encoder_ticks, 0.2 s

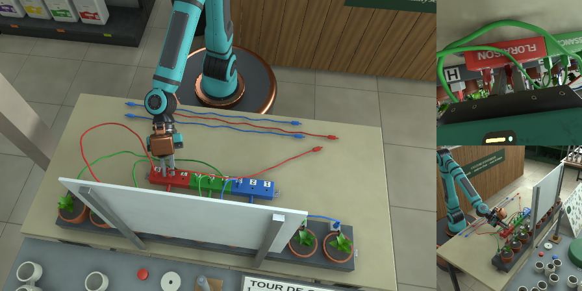R joints 12 -3 127 93 24 -108, 734 -48 54, 83 24 -50, -28 96 0, 15. Camera 1138 201 1023, -48 -10 -87, -17 99 -2
2182,2015,3492,3105,2321,822,15

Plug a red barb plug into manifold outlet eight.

2182,2016,3491,3089,2319,837,30
